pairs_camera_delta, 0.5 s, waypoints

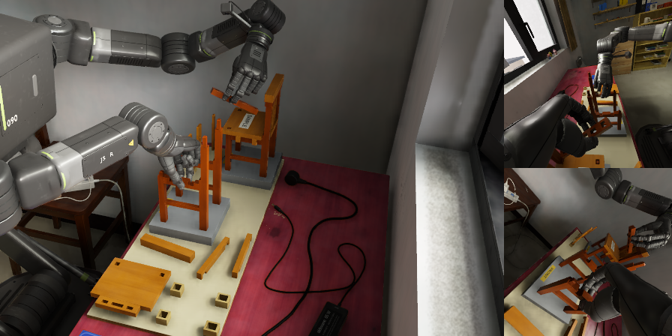R -152 27 1147, 19 83 52, 25 -55 80, 8, tips 15 34 124, 24 58 126, 6 58 126, -10 41 57, -21 39 56. L -56 -173 1259, -48 80 37, -12 -48 87, 13, tips 14 -26 125, 24 -53 124, 5 -53 124, -10 -42 57, -20 -35 60. Base. Camera 841, 5 -82 -57

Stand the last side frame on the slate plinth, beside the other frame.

R: position x=-1 y=+13 z=+8 grip=-8 thumb thumb_x=+2 thumb_y=+20 thumb_z=-8 index index_x=-2 index_y=-10 index_z=-4 middle middle_x=-1 middle_y=-10 middle_z=-5 ring ring_x=+0 ring_y=+0 ring_z=+0 little little_x=+0 little_y=+1 little_z=+0 | L: position x=+0 y=+0 z=+0 grip=-12 thumb thumb_x=+2 thumb_y=-17 thumb_z=-4 index index_x=-2 index_y=+8 index_z=-3 middle middle_x=+1 middle_y=+9 middle_z=-4 ring ring_x=+0 ring_y=+0 ring_z=+0 little little_x=+1 little_y=+0 little_z=+0 | base forward=+0 left=+0 turn_left=+0.0
